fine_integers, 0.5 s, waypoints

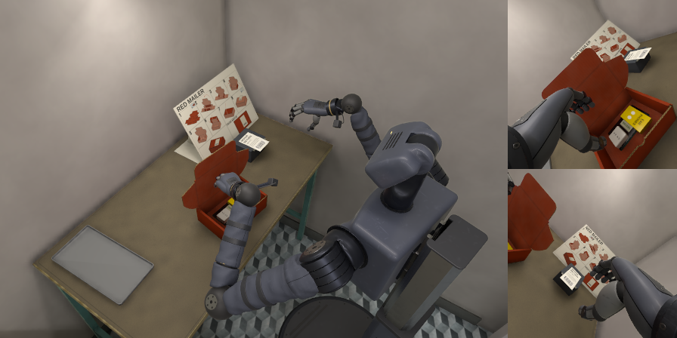R 581 -250 1071, 38 11 -92, 79 47 38, 63, tips 15 8 125, 21 86 125, 4 86 125, -12 86 122, -27 88 109. L 527 151 1007, 26 -6 -96, -94 23 -26, 63, tips 15 -8 125, 21 -86 126, 4 -86 125, -12 -85 122, -28 -88 110. Base. Camera -137 668 2019, 50 -47 -73, -67 -75 2
58133,-25034,107100,14256,24509,4230,6273,1470,797,12462,2105,8558,12506,437,8581,12545,-1221,8562,12174,-2737,8807,10938,52741,15142,100714,-18298,23243,-3111,6312,1528,-758,12451,2085,-8576,12569,357,-8565,12509,-1211,-8547,12158,-2768,-8776,10965,0,0,0

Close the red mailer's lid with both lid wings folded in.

58141,-24989,107081,14253,24507,4229,6222,1459,808,12463,2094,8492,12477,440,8586,12541,-1218,8580,12175,-2739,8769,10916,52687,15177,100689,-18317,23235,-3113,6312,1535,-763,12452,2081,-8595,12569,360,-8584,12512,-1208,-8566,12159,-2775,-8768,10968,1623,78,997
